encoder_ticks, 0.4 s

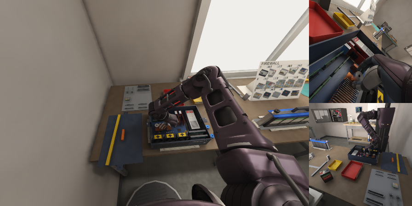R joints 93 21 -137 96 82 -81 173, 447 -185 60, 0 0 -100, -9 -100 0, 28, tips 13 19 105, 20 59 106, 5 59 105, -9 34 55, -19 34 49. Torso joints 741. Base. Head -12 48. Camera 129 -18 640, 65 -14 -74, -21 -98 0
3106,2285,491,3138,2977,1127,4011,28,13,19,105,20,59,106,5,59,105,-9,34,55,-19,34,49,741,0,0,2048,1911,2593

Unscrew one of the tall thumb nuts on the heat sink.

3107,2286,490,3139,2976,1126,4011,6,13,25,105,20,53,106,5,54,105,-9,33,55,-17,33,50,741,0,0,2048,1911,2594
